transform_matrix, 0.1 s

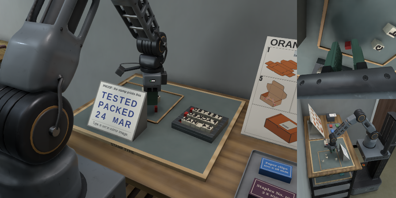R 512 30 61, -1 0 -100, 83 56 -1, 23. Base. Camera -141 -353 469, 75 45 -47, 52 -86 0
matrix: -0.564 0.826 -0.009 0.512 0.826 0.564 -0.001 0.030 0.004 -0.007 -1.000 0.061; gripper: 0.023
base: 0.000 0.000 0.000

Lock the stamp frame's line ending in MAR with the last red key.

matrix: -0.564 0.826 -0.008 0.513 0.826 0.564 -0.001 0.030 0.004 -0.007 -1.000 0.044
